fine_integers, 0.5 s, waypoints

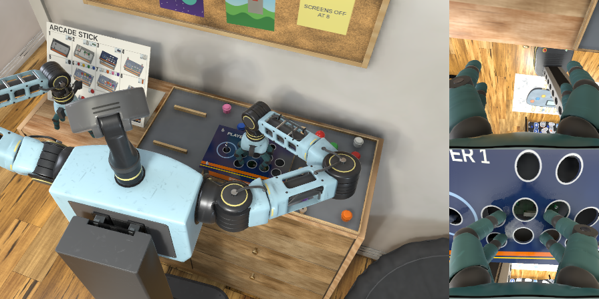R 405 -217 75, 1 0 -100, -2 -100 -1, 49, tips 19 -31 131, 19 33 131, -19 31 131, -19 -34 131. L 331 356 160, 0 0 -100, 0 -100 0, 112, tips 19 66 131, 19 -66 131, -19 -66 131, -19 66 131. Base. Camera -392 -354 1227, 57 17 -81, 26 -96 -1
40471,-21664,7489,-31365,250,-88,4860,1861,-3143,13063,1857,3338,13094,-1857,3075,13079,-1857,-3397,13106,33070,35565,16030,31404,6,-29,11170,1860,6608,13105,1857,-6614,13101,-1857,-6614,13101,-1857,6610,13103,0,0,0

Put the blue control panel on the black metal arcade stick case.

40441,-21601,7445,-31368,250,-72,6862,1861,-4192,13065,1857,4322,13090,-1857,4206,13083,-1857,-4278,13102,33087,35550,16028,31393,7,-31,11170,1860,6612,13103,1857,-6615,13100,-1857,-6615,13100,-1857,6616,13100,-6,-9,0
